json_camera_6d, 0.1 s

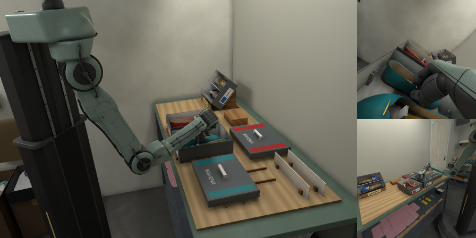R 110 110 1451, 5 80 60, -8 -60 80, 0, tips 20 46 148, 31 64 150, 8 64 149, -14 51 67. Base. Camera 767, -7 -91 -41
{"arm": {"position": [0.110, 0.110, 1.451], "rotation": [-0.996, 0.086, -0.036, -0.080, -0.598, 0.797], "gripper": 0.000, "thumb": [0.020, 0.046, 0.148], "index": [0.031, 0.064, 0.150], "middle": [0.008, 0.064, 0.149], "ring": [-0.014, 0.051, 0.067]}, "base": [0.000, 0.000, 0.000]}

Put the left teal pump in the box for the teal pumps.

{"arm": {"position": [0.110, 0.110, 1.451], "rotation": [-0.995, 0.092, -0.033, -0.079, -0.564, 0.822], "gripper": 0.000, "thumb": [0.022, 0.056, 0.145], "index": [0.029, 0.057, 0.147], "middle": [0.008, 0.058, 0.147], "ring": [-0.013, 0.051, 0.067]}, "base": [0.000, 0.000, 0.000]}
